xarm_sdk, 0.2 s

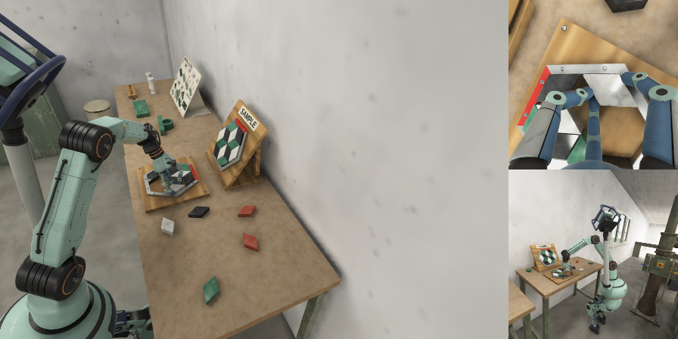R 364 358 40, 32 -31 -90, -95 -3 -32, 33, tips 0 -8 145, 47 27 146, -8 6 146. Base. Camera 278 -595 871, 33 70 -63, 91 -41 3
arm.set_servo_cartesian([363.8, 358.1, 40.5, -160.2, -17.8, -94.2])
arm.set_gripper_position(196)
arm.move_thumb(0.0, -8.3, 145.0)
arm.move_index(47.3, 26.8, 146.3)
arm.move_middle(-8.3, 6.2, 146.2)
base.move(0.0, 0.0, 0.0)

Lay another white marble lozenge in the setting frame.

arm.set_servo_cartesian([363.5, 357.8, 40.9, -160.2, -17.9, -94.2])
arm.set_gripper_position(107)
arm.move_thumb(0.0, -9.3, 144.3)
arm.move_index(45.2, 25.3, 146.0)
arm.move_middle(-7.7, 7.6, 145.1)
base.move(0.0, 0.1, 0.0)
